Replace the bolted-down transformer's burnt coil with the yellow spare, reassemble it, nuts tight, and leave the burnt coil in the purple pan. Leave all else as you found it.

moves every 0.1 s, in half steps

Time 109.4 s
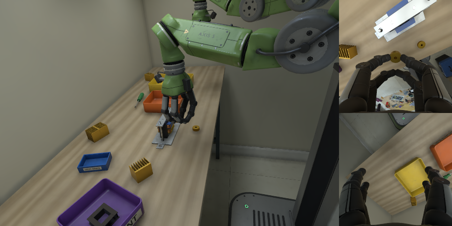C529 R536548515500600500422500438126t518426647i518574647m482574647r482426647e579510456 L499577388505600496569500572018t519517646i518483646m482495642r482506642e560519343

L426478528500424500500
L439492524500436500500
L458498516500456500500
L481498506500478500500
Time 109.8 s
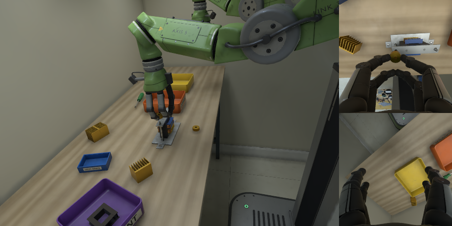C529 R536548515500600500422500438126t518426647i518574647m482574647r482426647e579510456 L487576393507600497534500594018t519517646i518483646m482495642r482506642e547516351

L498498498
L504498497500500502500
hold
L502502500
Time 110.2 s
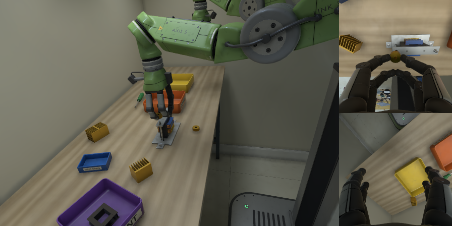C529 R536548515500600500422500438126t518426647i518574647m482574647r482426647e579510456 L487576393507600497533500594018t519517646i518483646m482495642r482506642e547515352

L502510500500494502500
L504516499500490502500
L504516499502492500500
L504512499
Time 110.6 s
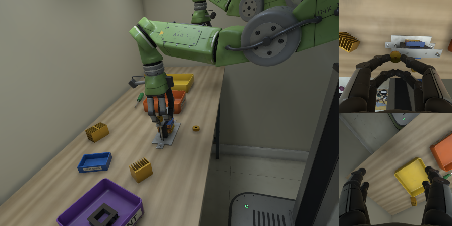C529 R536548515500600500422500438126t518426647i518574647m482574647r482426647e579510456 L487579393507600498528500596018t519517646i518483646m482495642r482506642e548517351

L504512499500500500500
L502512498
hold
hold
hold
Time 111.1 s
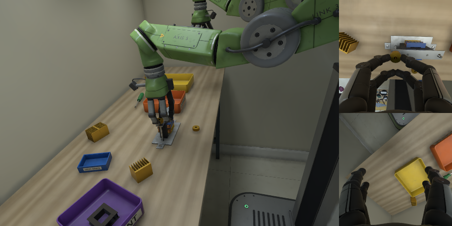C529 R536548515500600500422500438126t518426647i518574647m482574647r482426647e579510456 L487581393507600498528500596018t519517646i518483646m482495642r482506642e547517351

L500502490500548500500
L495502485500594500500
L493502483500610500500
Re498498500 L489502486500614500500e498526500
